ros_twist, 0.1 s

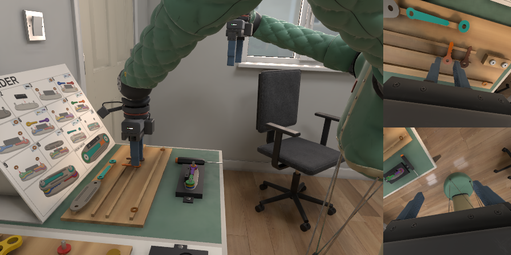R 537 84 1114, 0 0 -100, 0 -100 0, 110. L 723 390 860, 0 0 -100, 26 -96 0, 29. Base. Camera 359 993 1190, 31 -89 -32, -94 -34 4

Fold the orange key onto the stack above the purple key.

right_twist: {linear: {x: 0.000, y: 0.000, z: 0.000}, angular: {x: 0.00, y: 0.00, z: 0.00}}
right_gripper: {position: 0.110}
left_twist: {linear: {x: -0.006, y: 0.000, z: -0.031}, angular: {x: 0.00, y: 0.00, z: 0.00}}
left_gripper: {position: 0.029}
cmd_vel: {linear: {x: 0.000, y: 0.000}, angular: {z: 0.00}}
